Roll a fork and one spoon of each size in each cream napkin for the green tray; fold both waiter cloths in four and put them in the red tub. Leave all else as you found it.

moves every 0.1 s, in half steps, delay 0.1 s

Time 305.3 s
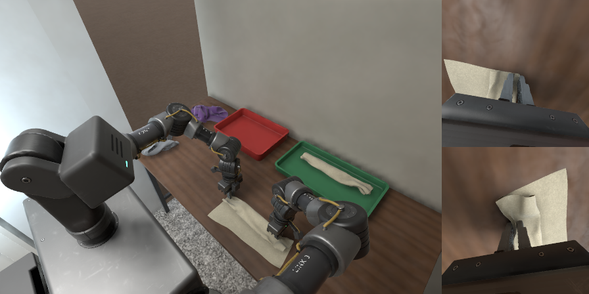C543 R539731359497600498428497431010e559629314 L492731410497600498573504569011e447629430

R496504494502500496500 L494506496502500498500
R496504494502500496497 L494504494502500498500
R496504494 L492506495502502498500
R496504494502500498497 L494506494502502498497
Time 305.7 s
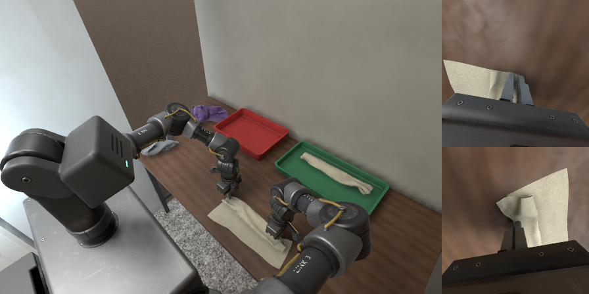C543 R538731359500600499427499431002e560629313 L491731409499600499573501569009e445629430

L494504496502500500497
L496504498500500500497
L496506500500500500497
L498506500500500500497
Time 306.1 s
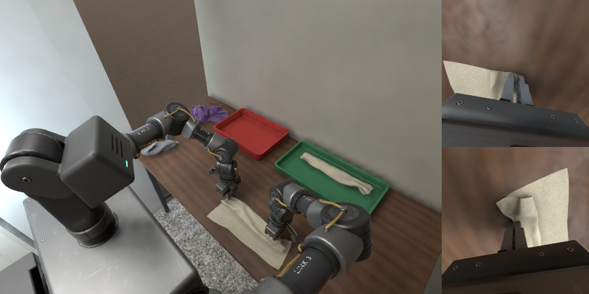C543 R537731358501600500427501431002e560629313 L491731408500600500573500568009e445629431

hold
L496506500500500502497
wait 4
R502502500 L500504502
R506502504 L502502506
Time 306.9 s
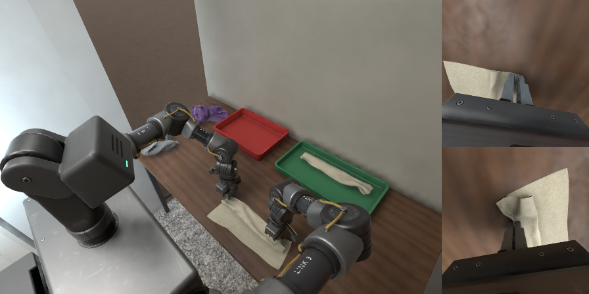C543 R537731358501600500427501431002e560629313 L491731409500600500573500568009e445629431

R513500509 L509500513
R519498515498500502500 L513498519
R524498520 L520498523500498500497
R526498522 L524498522
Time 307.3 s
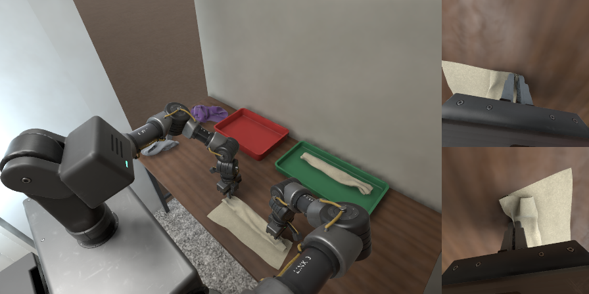C543 R539731359500600500427500431002e560629313 L492731410500600500573500568008e445629430

R526498522 L526498524
R526498522 L526498524
R526498524 L524498524500500500500
R526498524 L524498524
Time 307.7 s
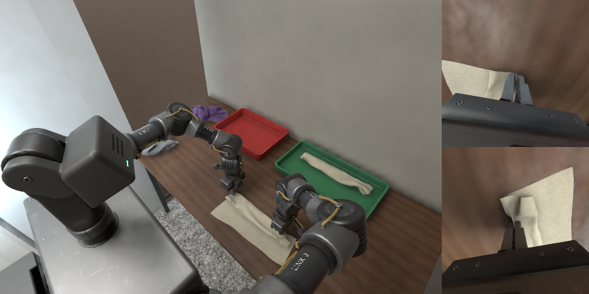C543 R544731364499600499427499431002e558628315 L497731415500600500573500569008e448628429

R524498524 L524498524
R524496522502502498500 L524498522
R521492518 L519492519502500498500
R517486515504500496500 L515486515504500496500
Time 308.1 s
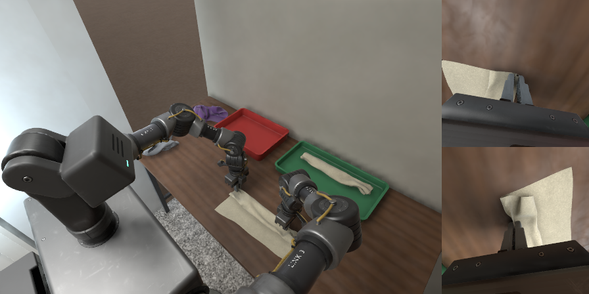C543 R548730368499600499427499431002e556628317 L501730419500600500573501569008e451628427

R509482507506500494500 L509480507506500494500
R498478500507500491500 L500478500508500493500
R491480493509500491500 L491478493509500491497
R487480487509500489500 L487480489511500489500
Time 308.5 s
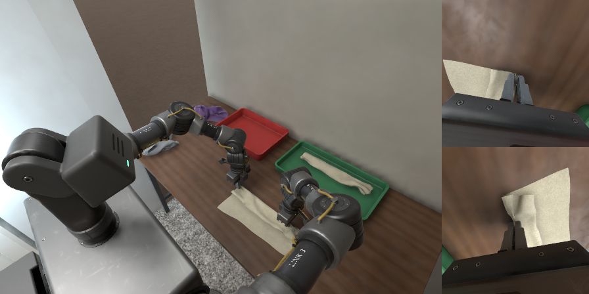C543 R550727370503600502427504432002e557626317 L503727421503600503573496569008e450626428

R485482485511500489500 L485482485511500489500
R483482483511500487500 L483482483511500487500
R483484481511500487500 L483484481511500487500e479488514
R481488481511500487500e511488489 L481488481511500487500
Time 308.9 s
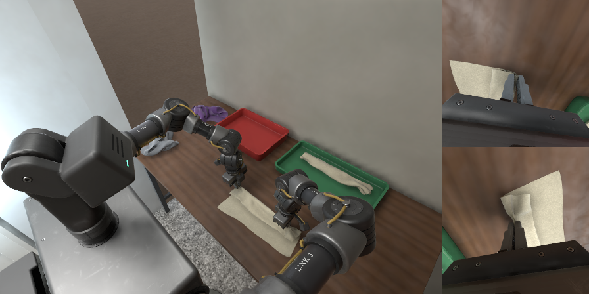C543 R548724367510599509428514432002e561624313 L500724418510599510572486568008e445624432

R479490482513500489500 L480490479511500487500
R478494480513500489500 L477494482511500489500
R478494480511500487500 L479496482511500489500
R481496481509500487500 L481498481511500489500
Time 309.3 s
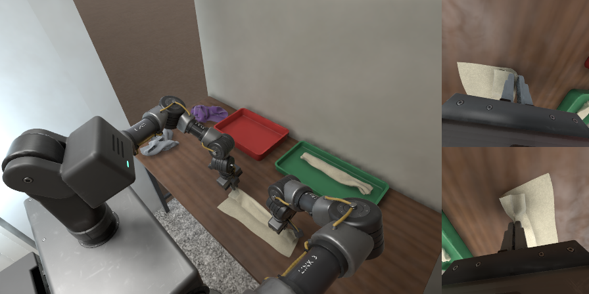C543 R544722364518597517429525434002e563622311 L497722415518597517570475567008e441623434

R485496487507500491500 L485498485509500491500
R489498491506500494500 L489498491506500494500
R496500494 L494498494
hold
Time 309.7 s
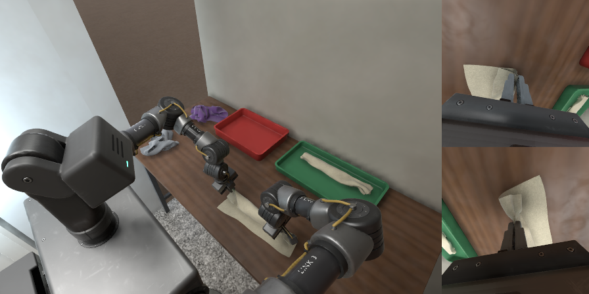C543 R541721361524594522431533436002e563623311 L494721412524594523569467565008e440624434

hold
hold
hold
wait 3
R498500498502500498500 L498500498502500498500
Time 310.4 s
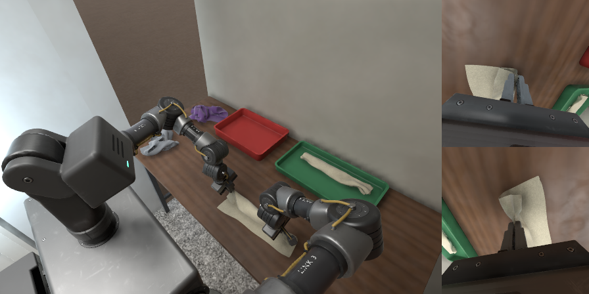C543 R541721361525594523431533436002e563623311 L493721412524594523569467565008e439624434

R494500494504500498500 L494500494504500496500
R489500489506500494500 L487500489508500493500
R485500485507498491500 L485500485509500491500
R483502483509498489500 L483502483509500491500
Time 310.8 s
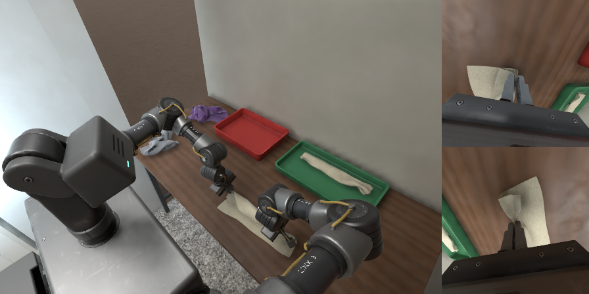C543 R539721360527593525432537437002e563624311 L492721411527593526568463563008e439625435

R481502481511500491500 L481504481509500491500
R481506481509500491500 L481506481509500491500
R483508481509500491500 L481508481509500491500
R483510483507500491500 L483510483507500491500
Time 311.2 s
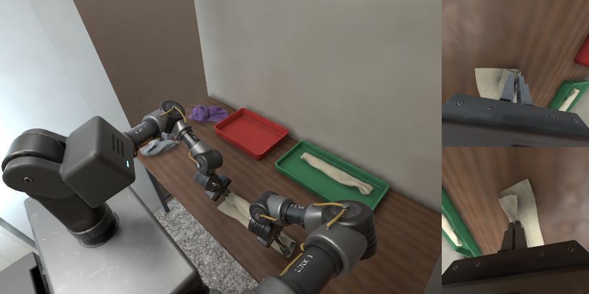C543 R536722357532590530434544439002e561626312 L489722408532590531566456561008e439628434

R481512483507500491500e478516522 L483512481507500491497
R483514485507500491500 L483512483507500491500
R485516485507500491500 L483516483508500493500e515522487
R487516487506500494500 L485518487506500494500e509520489
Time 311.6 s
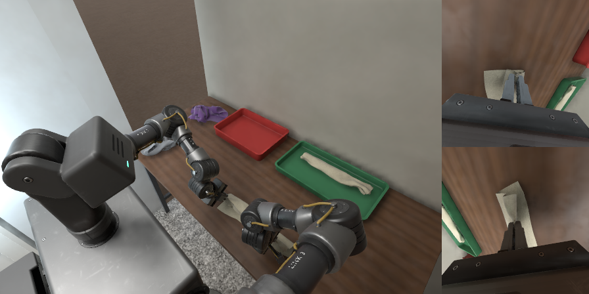C543 R533724354537586535438551441002e557629315 L485724404538586535563448559007e440632432

R489516489506500494500 L489516489506500494500e507522489
R491514491 L491514491504500496500
R494510494504500496500 L493510492504500498500
L496506496
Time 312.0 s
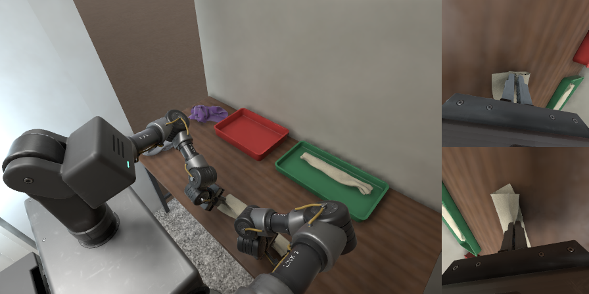C543 R531727352540583538439555443002e554634318 L483727402540583538561445557007e442636430

R498502498 L498502498
hold
hold
hold
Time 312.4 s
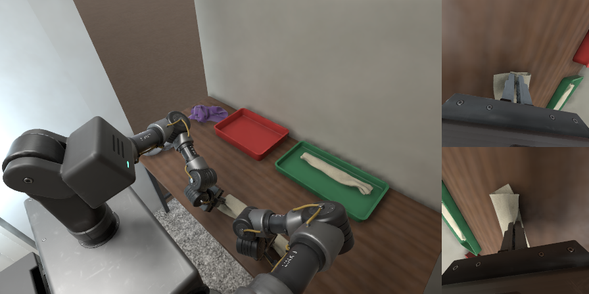C543 R531727351541583539440556443002e553635318 L483728402541583539561444556007e443638429

hold
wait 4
R500500500500500500510 L500500500500500500506
R500500500500500500513 L500498500500500498510
R500498500 L500496500
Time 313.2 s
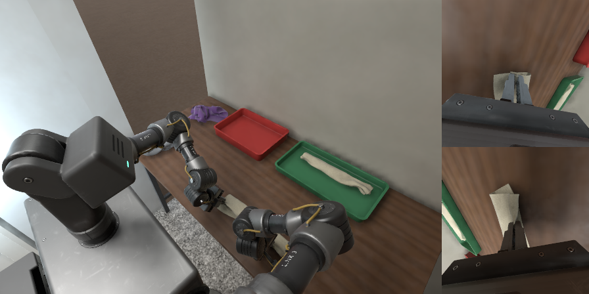C543 R530727351540583539440556443002e553635318 L483728402541583539561444556007e443638429

R500496500500502500509 L500496500500500500504
L500496500
R500496500 L500496500498500500500
L498496500
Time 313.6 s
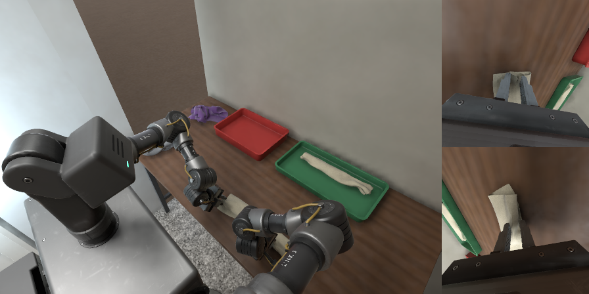C543 R530727351541583538439556444020e553634319 L483727402541583539560444556021e443637430

R498496498498500502504 L498496500498500500503
R496494496496500504500 L498492496496500504500
R496488494494500506500 L496488494494500506500
R494482494491500509500e512470499 L495482492491500511500
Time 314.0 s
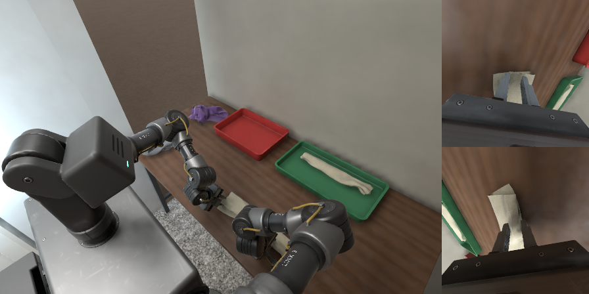C543 R530726351540584537439555443024e553634318 L482726402540584537561445557024e442636430

R493478492489500513503e514458497 L493480492489500513503
R494476494485500515500e519454493 L494476494485500515500
R498476498483500517500 L496476500483500517503
R509478507479500520500 L509478509481500519500
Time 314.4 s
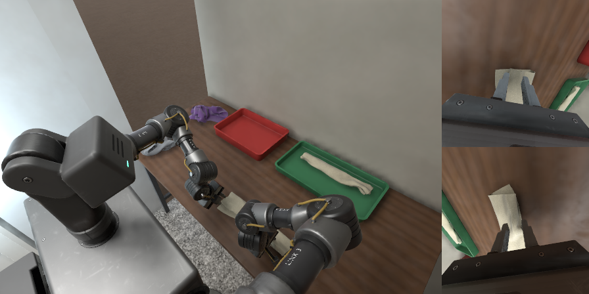C543 R529723350534589532435546440027e556627318 L481723400534589531565454561027e442631432

R519482519478500524505 L522482520480500524500
R528484526476500526500 L530484526476500526500
R530486530476500528500 L534484530474500526504
R532486532476500528500 L534486532474500526500
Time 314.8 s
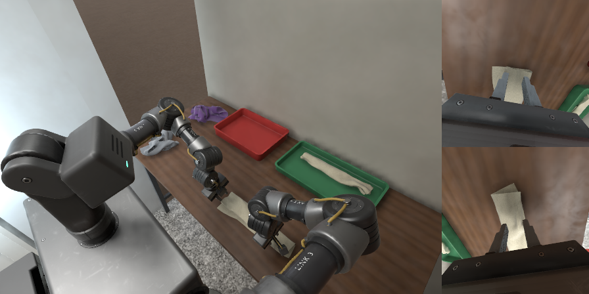C543 R532719353521596518430528434032e562621312 L484719403520596519570472566030e439624435

R530486532478500526500 L532486532476500526500
R526486526480500522500 L528488526480500522500
R517490519485500517503 L521490518483500515500
R511494509 L511494509491500509500
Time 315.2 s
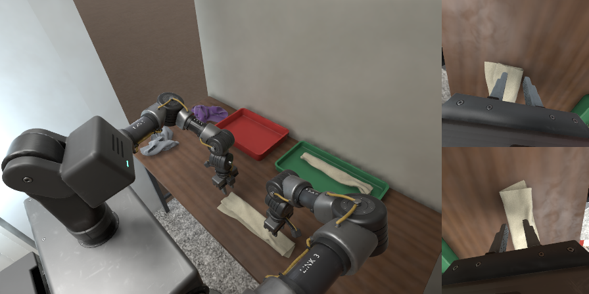C543 R537717358504600504427506432032e563618311 L491716409504600504573494568034e441620434

hold
R500500500500500500500
hold
hold
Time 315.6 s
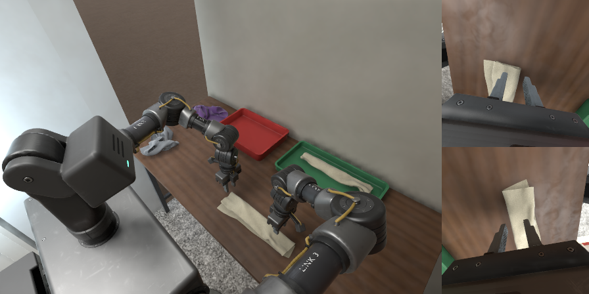C543 R539716360500600500427500432035e563618312 L492716410500600500573500568034e443619433

hold
hold
hold
R500506498498500502500 L502508500498500502500
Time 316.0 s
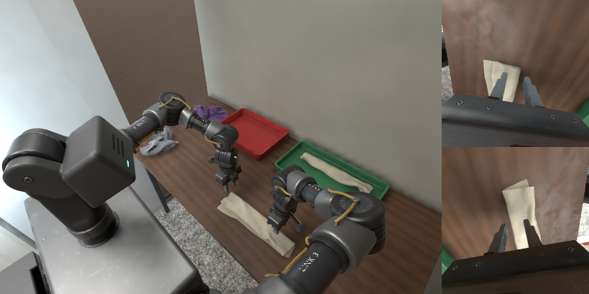C543 R539716360500600500427500432035e563618312 L492716410500600500573500568034e443619433

R502516498496500502500 L504516500496500504500
R506530500494500504500 L506530502494500506500
R508536499492500507500 L508536503494500506500e521516486
R508536501492500507500 L506538504494500506500
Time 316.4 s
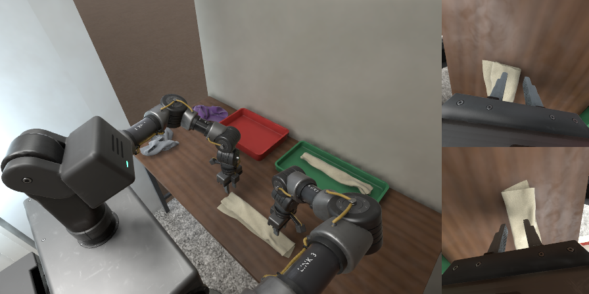C543 R539720359498600498427497432035e562620312 L493719410498600497573504569034e444621432

R504532500 L506532502496500504500
R502528500498500502500 L502528500
R500524498 L500524498
R500522500 L498522500
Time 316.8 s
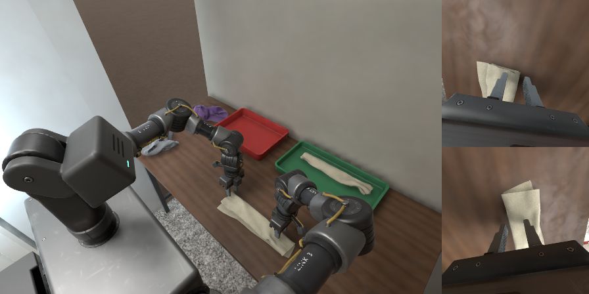C543 R540725360495600495427493432035e560624314 L494725411495600495573507568034e448624430

R500522500e494508504 L500522500
R500518500 L500520500
R500512500 L500514500
R500506500 L500506500
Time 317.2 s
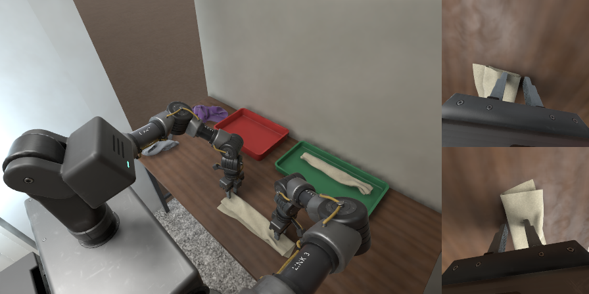C543 R540729360495600495427493432035e559626315 L494730411495600495573507568034e448627429

hold
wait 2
L500500500
R500502498 L500502500
R500504498 L500504500
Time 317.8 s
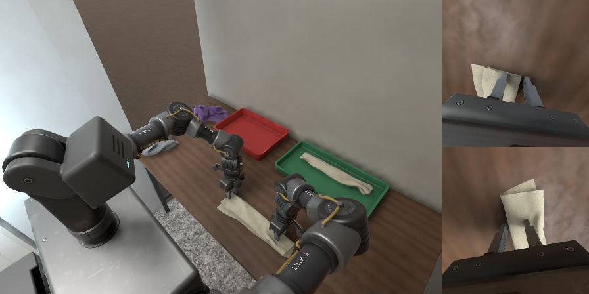C543 R540730360495600495427493432035e559627315 L494730411495600495573507568034e448628429

R500506498 L500506500
R500504500 L500506500
R500504500
R500504500 L500504498
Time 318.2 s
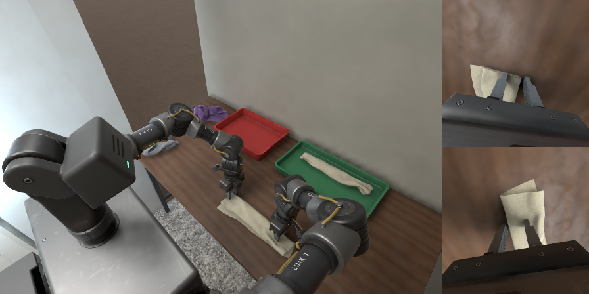C543 R540731359495600495427493432035e559627315 L494731411495600495573507568034e448629429

L500504498
R500502500500500500496 L500506498500500500497
R498502498 L498506500
R498504498502500500492 L498506498500500500493
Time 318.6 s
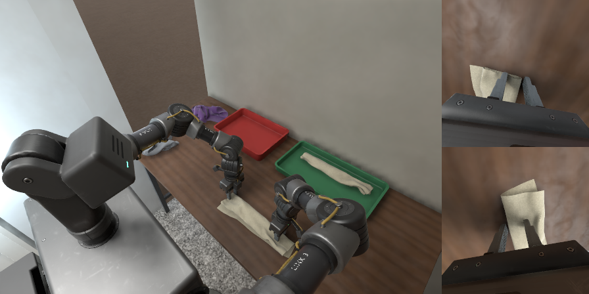C543 R540731359495600495427493432034e559628315 L494732411495600495573507568032e448629429

R498502498502500498493 L496506496502500500500
R498502498502500498492 L496504496502500498492
R496502496502500498500 L494504496502500498500
R496504496504500498495 L496506496502500498495
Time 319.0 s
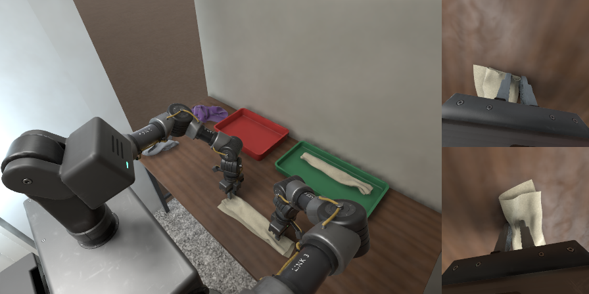C543 R540731359496600496427494432019e559628314 L493732410496600496573506568019e448629429

R496502496 L494504496504500498500
R496502496502500498495 L494504496504500498494
R496504496502500498500 L494506496
R496504496502500498497 L494506496502500498496
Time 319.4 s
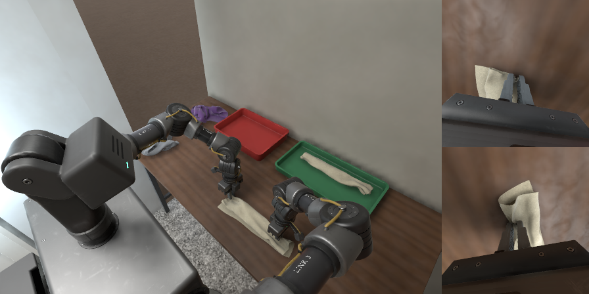C543 R539731358497600498427496432010e560628313 L492731409498600498573503568011e447629430

R496504494502500498500 L492504497
R496504494502500498497 L492506497502500498497
R496504494502500498500 L492506497
R496504494502500498500 L494506496502500500500
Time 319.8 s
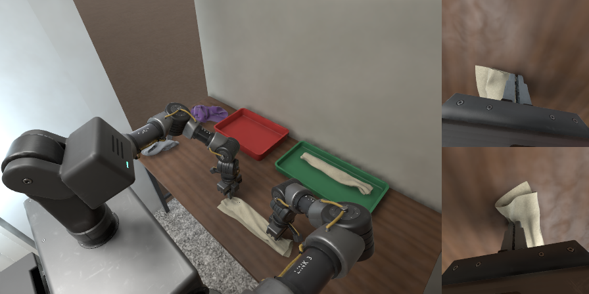C543 R538731358499600499427499432002e560628312 L492731409500600499573501569005e445629430

L494506496502500500500
L496506498502500500497
hold
L496504500
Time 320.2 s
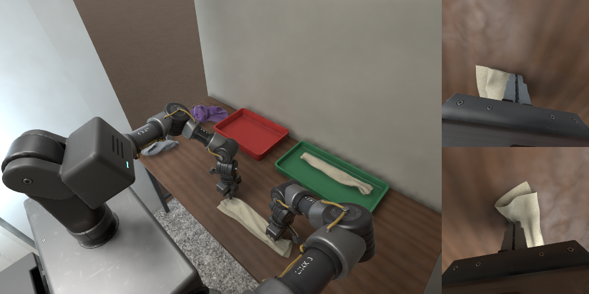C543 R538731357500600500427500432002e561628312 L491731408500600500573500569003e445629431

hold
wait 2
R500500496500498498500 L496502500
R498496496502498498500 L496496498502500500500
R498488494504500496500 L494488498504500498500
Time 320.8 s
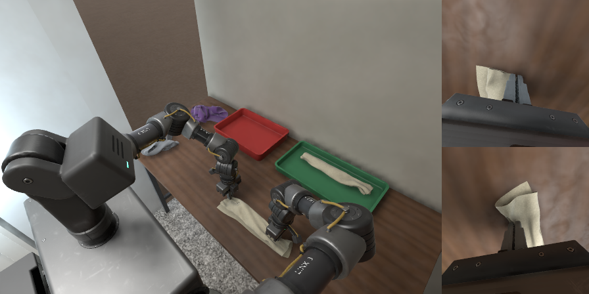C543 R538731357500600501427500431002e561628312 L491731408500600500573500569003e445629431

R496480494506500494500 L492482497508502495500
R493474490507500491500 L490478495510502493500
R489476489507500489500 L487476491509500491500
R487478487511500487500 L485478487511500489500
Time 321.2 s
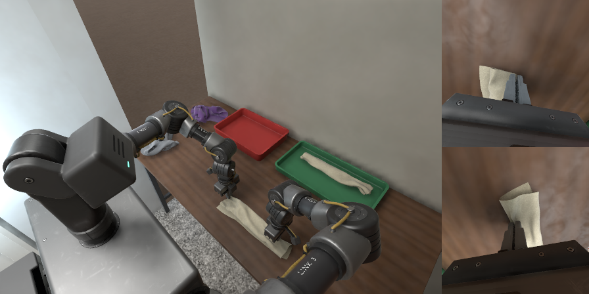C543 R537727356504600504427506432002e562626311 L490728407504600505573494568003e443627432

R483482485511500487500 L483480483513500487500
R483484481513500485500 L481484483513500485500
R481488481513500485500 L481488481513500485500
R478492480513500485500 L480492479513500487500
